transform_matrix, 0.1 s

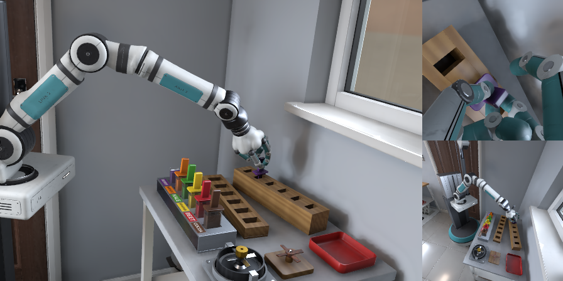R 796 197 120, 49 37 -79, 61 -79 0, 9, tips 0 -11 148, 43 -14 147, 7 10 148, -8 11 148, 20 7 93. Base. Camera 690 -1032 559, -5 95 -30, 99 7 8
matrix: 0.623 0.608 0.492 0.796 0.480 -0.794 0.373 0.197 0.617 0.004 -0.787 0.120; gripper: 0.009; thumb: 0.000 -0.011 0.148; index: 0.043 -0.014 0.147; middle: 0.007 0.010 0.148; ring: -0.008 0.011 0.148; little: 0.020 0.007 0.093
base: 0.000 0.000 0.000

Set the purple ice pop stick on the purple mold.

matrix: 0.622 0.608 0.493 0.795 0.481 -0.794 0.373 0.196 0.618 0.005 -0.786 0.169; gripper: 0.000; thumb: 0.000 -0.004 0.144; index: 0.042 -0.014 0.147; middle: 0.005 0.005 0.145; ring: -0.005 0.005 0.144; little: 0.020 0.006 0.094
